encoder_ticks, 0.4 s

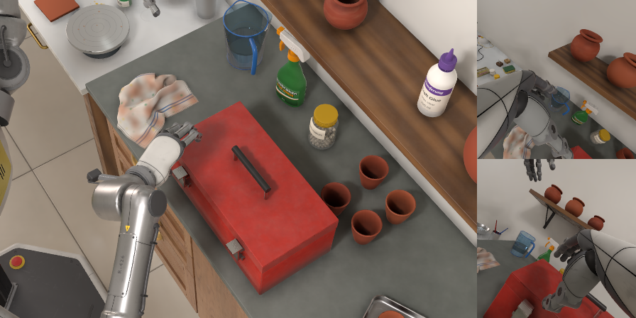R joints 70 33 -50 116 -127 46 -146, 483 176 235, 19 53 -83, 35 75 56, 77, tips 11 4 134, 25 98 135, 6 98 135, -11 98 131. L joints 58 124 -15 127 -87 97 -32, 401 430 439, 74 -8 -67, 11 -97 23, 104, tips 9 10 133, 25 -112 135, 7 -113 135, -11 -113 131. Torso joints 703. Camera 766 -678 1621, -9 53 -85, 98 19 1
2848,2421,1474,3366,598,2574,387,77,11,4,134,25,98,135,6,98,135,-11,98,131,2705,3463,1875,3497,1063,3152,1684,104,9,10,133,25,-112,135,7,-113,135,-11,-113,131,703

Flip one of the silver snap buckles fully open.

2799,2397,1449,3382,557,2518,351,78,11,4,134,25,98,135,6,98,135,-11,98,131,2706,3463,1874,3497,1063,3151,1684,104,9,10,133,25,-112,135,7,-113,135,-11,-113,131,703
